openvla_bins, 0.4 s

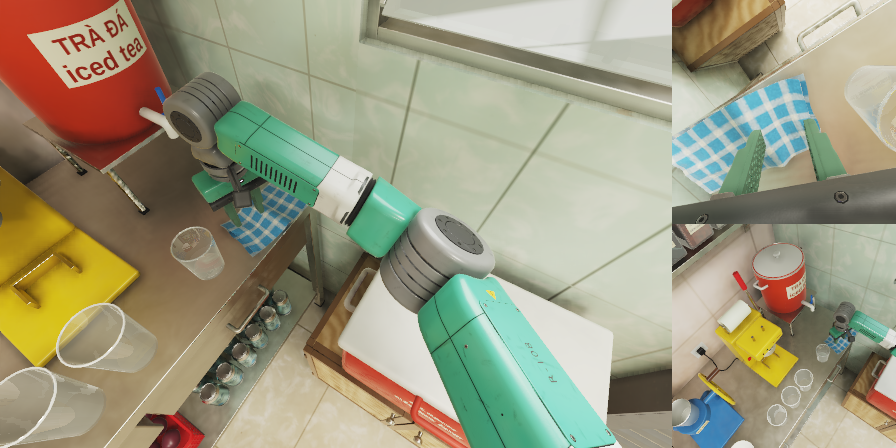R -169 -21 576, 0 56 83, -76 53 -36, 39. Base. Camera 1325, 0 -56 -83

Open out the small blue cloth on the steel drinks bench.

136 127 117 127 154 167 91 128 128 128
